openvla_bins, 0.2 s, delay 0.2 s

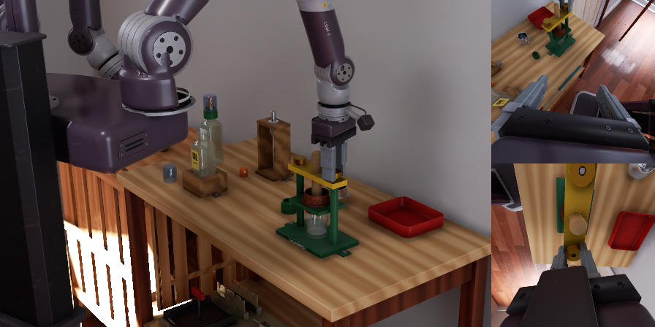R 184 18 1712, 3 92 38, 64 -31 70, 27. L -190 -100 1754, 66 75 4, -40 40 -83, 94. Base. Camera 813, -3 -93 -36

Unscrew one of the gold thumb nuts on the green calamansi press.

128 128 128 124 52 98 0 128 128 128 128 128 128 255 128 128 128
